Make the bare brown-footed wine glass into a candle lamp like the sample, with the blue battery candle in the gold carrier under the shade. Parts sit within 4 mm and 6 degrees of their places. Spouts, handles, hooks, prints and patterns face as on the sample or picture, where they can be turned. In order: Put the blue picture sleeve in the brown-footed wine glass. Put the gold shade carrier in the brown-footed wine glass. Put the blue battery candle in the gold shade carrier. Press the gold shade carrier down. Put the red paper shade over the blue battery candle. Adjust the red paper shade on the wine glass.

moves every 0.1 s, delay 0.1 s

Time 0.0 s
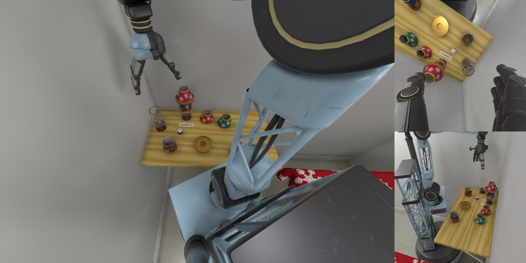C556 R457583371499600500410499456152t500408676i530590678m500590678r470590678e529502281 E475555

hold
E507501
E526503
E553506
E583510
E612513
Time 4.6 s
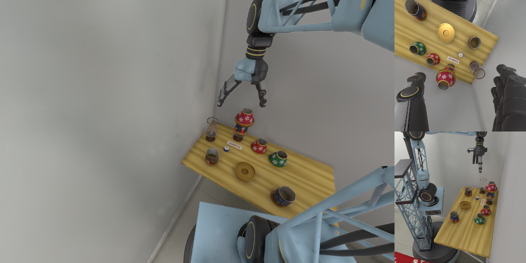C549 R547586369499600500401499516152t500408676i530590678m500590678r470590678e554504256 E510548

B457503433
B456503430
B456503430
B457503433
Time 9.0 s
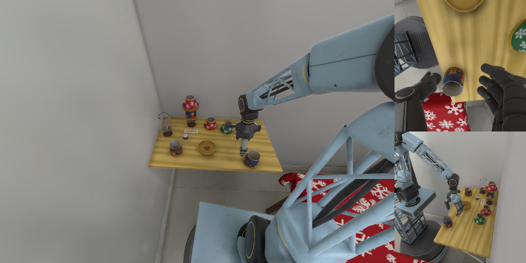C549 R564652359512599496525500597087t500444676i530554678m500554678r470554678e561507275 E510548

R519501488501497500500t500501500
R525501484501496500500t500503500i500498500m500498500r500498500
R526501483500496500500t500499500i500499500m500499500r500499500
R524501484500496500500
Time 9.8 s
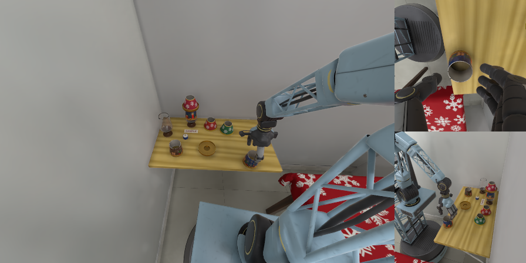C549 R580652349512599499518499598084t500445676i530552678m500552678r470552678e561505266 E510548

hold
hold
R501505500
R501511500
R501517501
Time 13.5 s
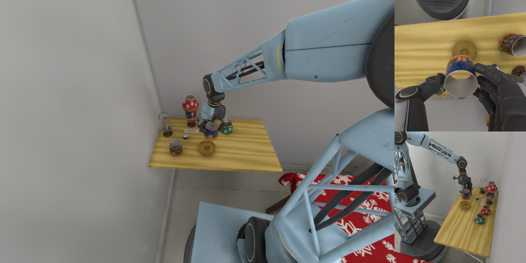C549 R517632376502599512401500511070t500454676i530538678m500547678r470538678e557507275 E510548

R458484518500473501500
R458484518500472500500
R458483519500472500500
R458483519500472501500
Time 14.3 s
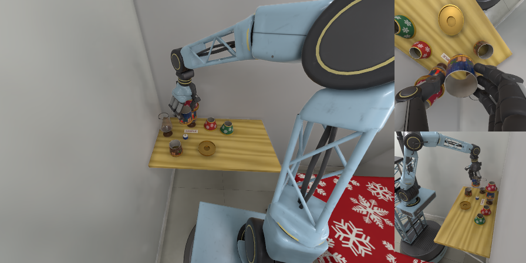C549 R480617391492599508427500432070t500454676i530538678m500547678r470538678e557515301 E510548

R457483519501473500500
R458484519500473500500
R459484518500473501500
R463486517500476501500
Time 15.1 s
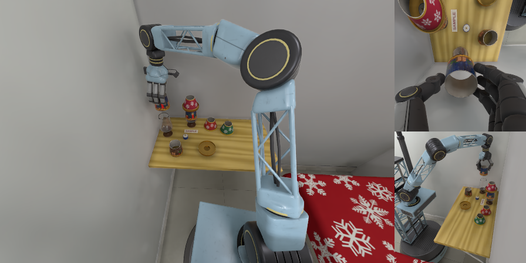C549 R448604405489599500493499400070t500454676i530538678m500547678r470538678e544535330 E510548

R498499501500499500500
hold
hold
R500506498501500499500
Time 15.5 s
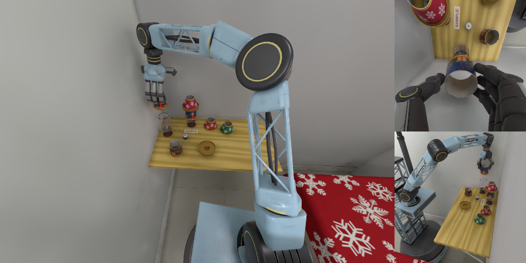C549 R445603406488599500497499400070t500454676i530538678m500547678r470538678e542536331 E510548

R500514497500499497500
R500525498
R501534500500500499500
R501537500
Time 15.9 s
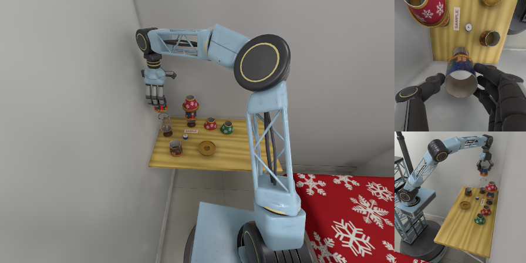C549 R446610405491600500497499400070t500454676i530538678m500547678r470538678e542537332 E510548

R500537500
R500537500
R501537500
R501535500
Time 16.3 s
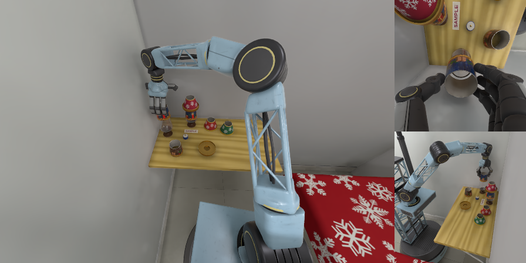C549 R446626405491600500497500400070t500454676i530538678m500547678r470538678e542540335 E510548

R501533500e502510510
R500526500
R500519500
R500513500
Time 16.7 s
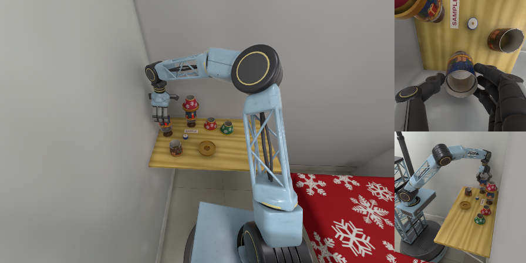C549 R446641405491600500497500400070t500454676i530538678m500547678r470538678e543544339 E510548

R501511500
R501507500
hold
hold
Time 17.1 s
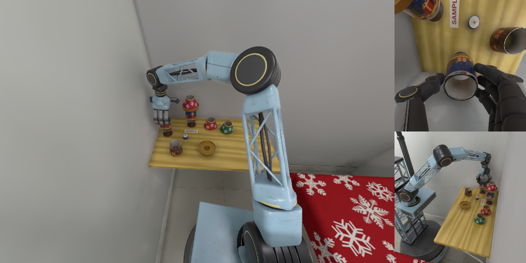C549 R446645405491600500497500400072t500453676i530538678m500548678r470538678e543545340 E510548

hold
R500500499t500503500i500499500m500497501
R500501499t500501500m500499500
Rt500499500i500501500m500500499
Rm500501500r500501500
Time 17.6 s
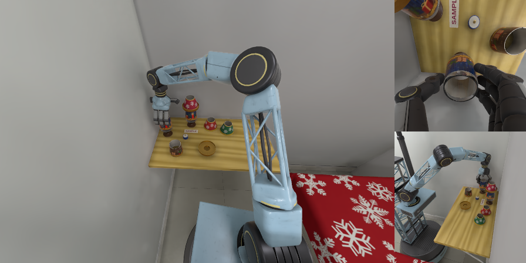C549 R446645405491600500497500400073t500452676i530538678m500549678r470538678e543545340 E510548

Rt500499500i500501500m500501500r500502500
R499500500t500499500i500502500m500501500r500502500
Rt500497500i500504500m500503500r500504500
R500498500t500493500i500510500m500506500r500509500
R501492500t500491500i500514500m500508500r500514500
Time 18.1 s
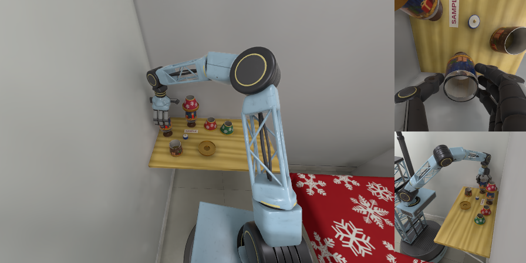C549 R445646405491600500497500400077t500451676i530541678m500551678r470540678e542545340 E510548

R501485500t500494500i500511500
R501474499t500498500m500502500
R506466497t500499500r500503500
R521470490500502500500t500496500i500504500m500503500r500505500
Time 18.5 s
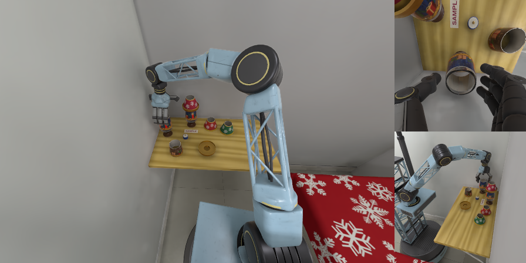C549 R446639405491600500497500400091t500444676i530554678m500558678r470553678e543543338 E510548

R537481482500504499500t500493500i500508500m500507500r500508500
R545491478500505499500t500490500i500510500m500510500r500511500
R546498476499505500500t500488500i500511500m500511500r500511500
R546503476499505500500t500487500i500511500m500511500r500511500
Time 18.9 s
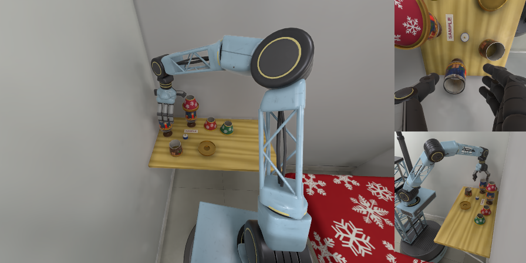C549 R459630399492600501492501400103t500438676i530561678m500564678r470561678e553532328 E510548

R546505476499505499500t500491500m500506500
R545511477499505499500m500502500
R545517478499506499500t500498500m500499500
R543522479499506499500
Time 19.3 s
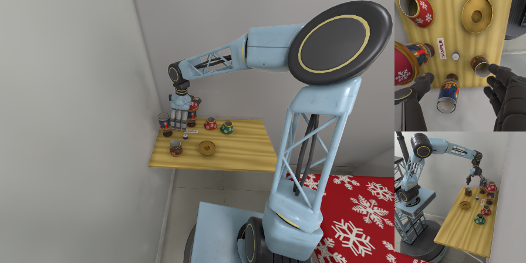C549 R479633389492600502484501401123t500427676i530571679m500573678r470571678e564522313 E510548

R540526480499505499500
R537531482499505499500
R535534483500506499500
R533536483500505499500
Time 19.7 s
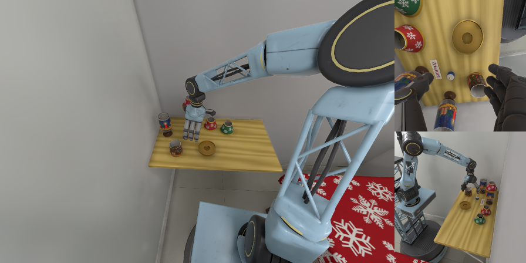C549 R497644380493600502476500403123t500426676i530572679m500572678r470572678e569518304 E510548

R530537484499505499500
R526534487499504499500
R522528490500503499500
R515519492500503500500
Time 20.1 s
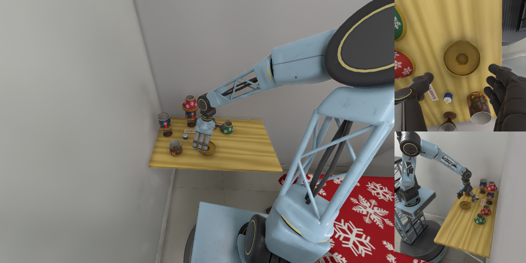C549 R511660374494600502469500405124t500426676i530572679m500572678r470572678e572518304 E510548

R510512494500502500500
R505506497
hold
hold
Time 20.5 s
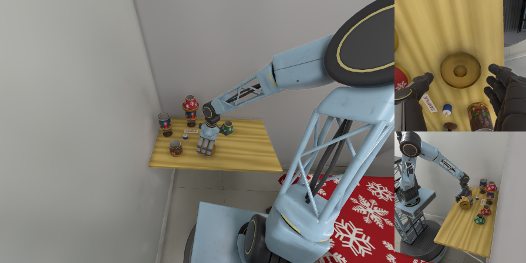C549 R516667371494600502466500406124t500426676i530572679m500572678r470572678e573518304 E510548

hold
R499504500
R499510500
R499516501
R500518501t500502500i500500499m500498500r500499500
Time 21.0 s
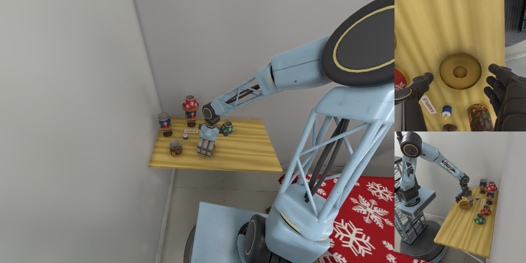C549 R515669371495600502466500406124t500426676i530572679m500572678r470572678e573519306 E510548

R499515500t500503500i500500499r500500499
R499510499t500506500i500498500m500497500r500498500
R500505499t500500499i500499500m500499500r500501500
Rt500499500r500499500
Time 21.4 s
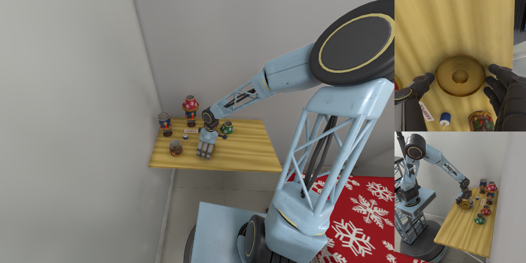C549 R515675371495600502466500406119t500428676i530571678m500570678r470571678e572522311 E510548

hold
Rt500501500i500498500m500498500
Rt500505500i500495500m500494500r500496500
Rt500508500i500491500m500491500r500493500
Rt500510500i500489500m500489500r500490500
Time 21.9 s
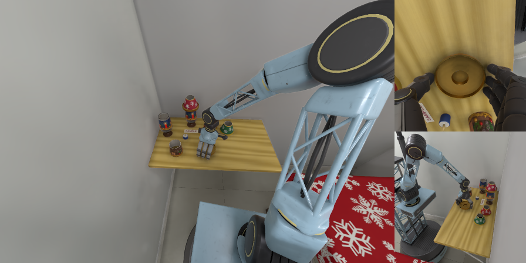C549 R515676371495600502466500406113t500430676i530567678m500567678r470568678e572522311 E510548

Rt500498500i500489500m500500501r500489500
Ri500489500r500489500
Ri500501500r500489500
Ri500502500r500495500
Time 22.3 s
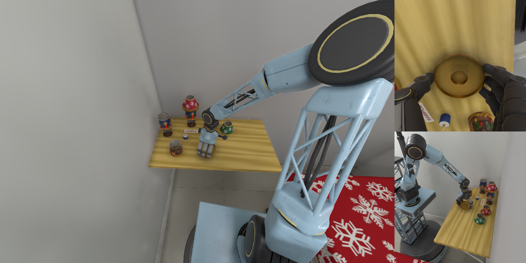C549 R515676371495600502466500406115t500428676i530557678m500566678r470556678e572522311 E510548

Rt500508501i500499500m500499500r500501500
Rt500512501i500495500m500497500r500501500
Rt500513501i500494500m500496500r500498500
Rt500510501r500495500
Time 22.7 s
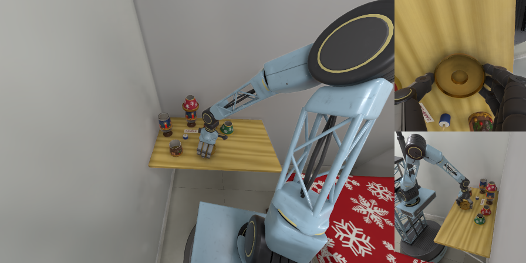C549 R515676371495600502466500406111t500431676i530558678m500565678r470557678e572522311 E510548

R501498500i500493500
R501493500
R499485501500499500500
R495475503500498500500
R488467506500497500500
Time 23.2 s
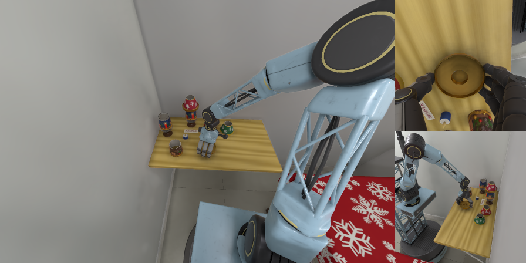C549 R515673371495600502466500406111t500431676i530558678m500565678r470556678e573521309 E510548

R478463511500497500500
R471464515500497500500
R467465517500496500500
R466464517500496500500
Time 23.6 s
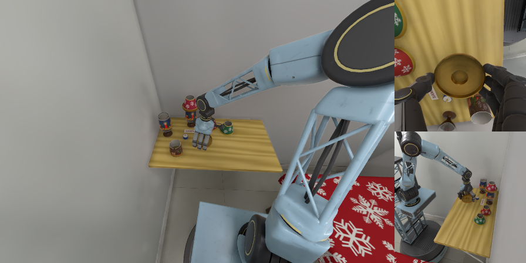C549 R506657376495600502471501404111t500431676i530558678m500565678r470556678e571518305 E510548

R466464517500496500500
R466465517500496500500
R467465517500497500500
R468466517500497500500
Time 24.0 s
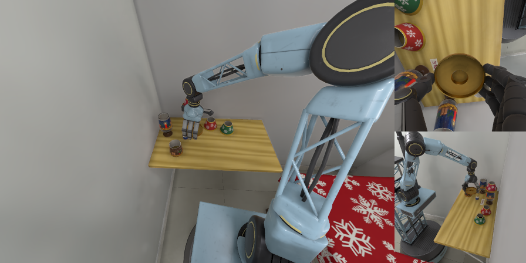C549 R491641383495600502477500403111t500431676i530558678m500565678r470556678e567519308 E510548

R471470515500497500500
R476475512500497500500
R483482508
R489488505501499500500
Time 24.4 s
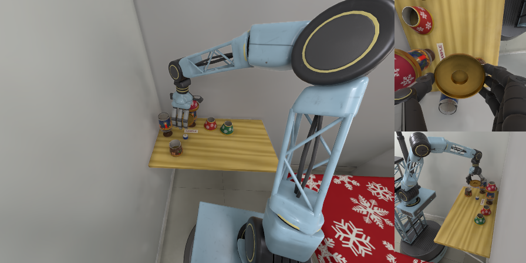C549 R479628389495600501481500402111t500431676i530558678m500565678r470556678e562522313 E510548

R495495503
hold
R500500500500500501500
hold
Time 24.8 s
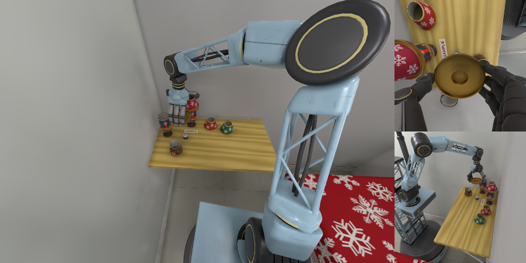C549 R476625391495600501482501402111t500431676i530558678m500565678r470556678e560522314 E510548

hold
R495500503
R488500507
R478501511500499500500
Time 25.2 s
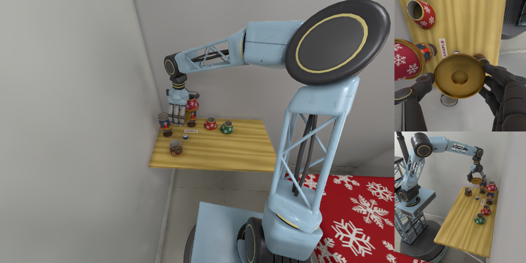C549 R475625391494600501482500402111t500431676i530558678m500565678r470556678e560523315 E510548

R470502514
R465503516500499499500
R463503517500499500500
R463502518501498500500
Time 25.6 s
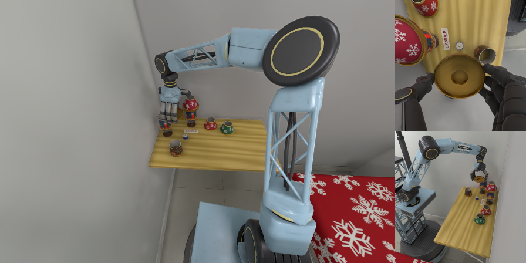C549 R463626397495600501484500401111t500431676i530558678m500565678r470556678e553529324 E510548

R465503517
R471507513501499500500
R480512509
R490512504
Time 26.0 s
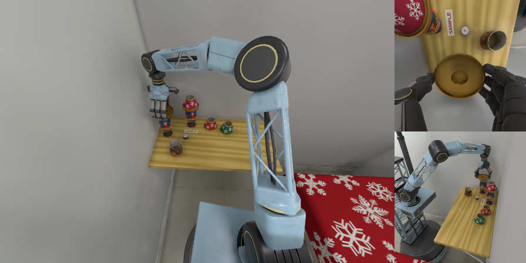C549 R448628403496600501486500401111t500431676i530558678m500565678r470556678e542538334 E510548

R497512501
R500511500
R501510500
hold
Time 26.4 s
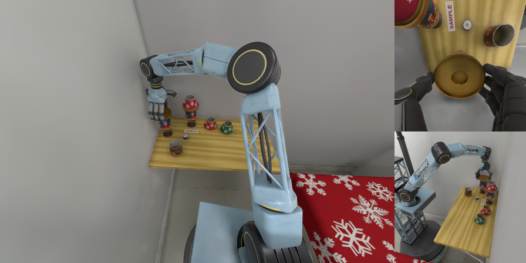C549 R445633405495600501486500401111t500431676i530558678m500565678r470556678e539541336 E510548

R501502500
hold
hold
R501500500498500500500
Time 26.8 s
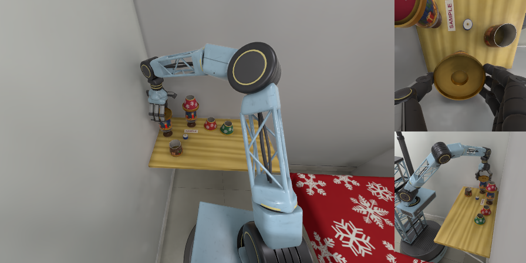C549 R445635405495600502486501401111t500431676i530558678m500565678r470556678e539541336 E510548

R502499500497500500500
R501499501497500500500
R501500500
R500503500499500500500
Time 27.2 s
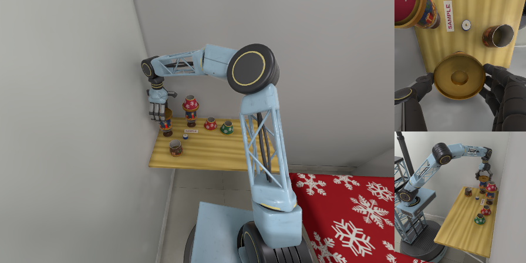C549 R445634405495600498486497401111t500431676i530558678m500565678r470556678e539542337 E510548

R500503500
R500502500
hold
hold
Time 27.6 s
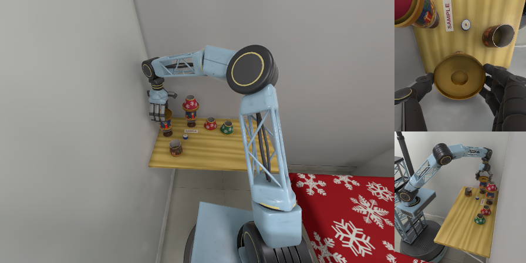C549 R445636405495600497486497401111t500431676i530558678m500565678r470556678e539543338 E510548

hold
R500499499
hold
R500499499
R500499499
hold
R501499500
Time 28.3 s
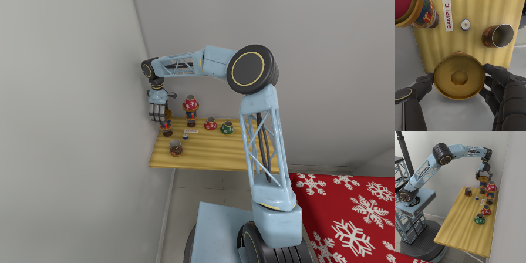C549 R445636404495600498486497401111t500431676i530558678m500565678r470556678e539543338 E510548

hold
R501500500t500504500i500497500m500498500r500498500
Rt500501500i500500501m500500501r500500501
R500501500t500499500i500501500m500501500r500501500
Rm500501500
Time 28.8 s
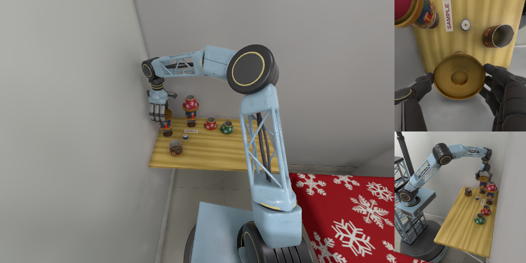C549 R445636405495600498486497401113t500430676i530559678m500566679r470557678e539543338 E510548

Rt500499500i500501500m500501500r500501500
Rt500499500i500501500m500502500r500501500
Rt500495500i500505500m500505500r500505500
Rt500494500i500511500m500508500r500512500
R500496500t500494500i500512500m500509500r500515500
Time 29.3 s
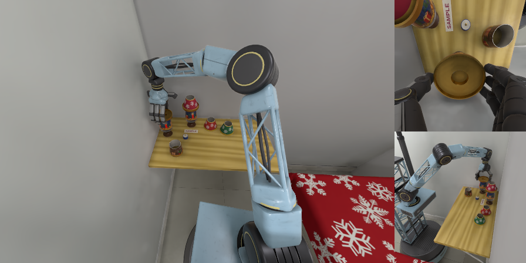C549 R445636405495600497486497401119t500427676i530563678m500570679r470560678e539543338 E510548

R500490500t500498500
R503482499500498500500m500502500
R507476498500496500500m500499499
R515478495501493500500t500509500i500497500r500497500
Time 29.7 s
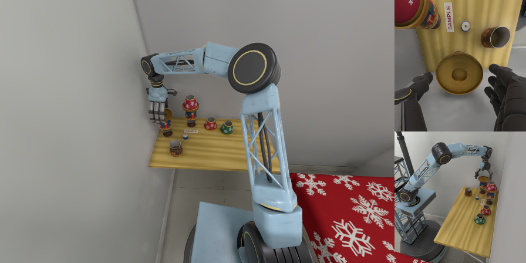C549 R446630404495600497488497401129t500424676i530573678m500577679r470573678e540542337 E510548

R524488493502489500500t500512500i500493500m500496500r500493500
R531496491502486500500t500511500i500490500m500493500r500490500
R532499490502484500500i500489500m500490500r500489500
R532501490502484500500t500504500i500489500m500489500r500489500e530489489
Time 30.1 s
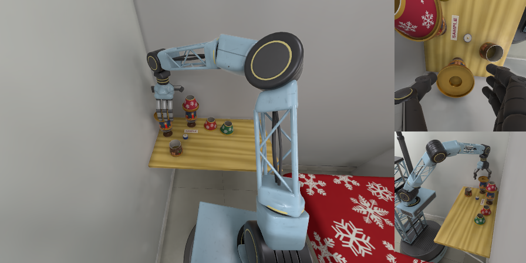C549 R457626401495600500506500400112t500435676i530565678m500570678r470565678e548536331 E510548

R532504490501484500500t500504500i500489500m500489500r500489500
R530510492501485501500t500505500i500489500m500489500r500489500
R526516492501487501500t500506500i500488500m500489500r500489500
R523522494501490500500t500508500i500488500m500489500r500489500
